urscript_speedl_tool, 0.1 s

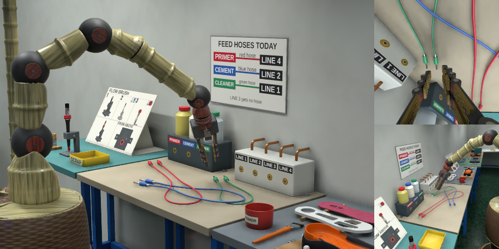R 84 516 2167, 17 88 44, -97 24 -10, 28. Base. Camera 617, 0 18 98, 100 1 0

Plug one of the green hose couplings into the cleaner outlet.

speedl(in_tool([-0.001, 0.001, 0.022, -0.02, 0.03, -0.12]), a=5)
rq_move(201)
set_base([0.000, 0.000, 0.00])
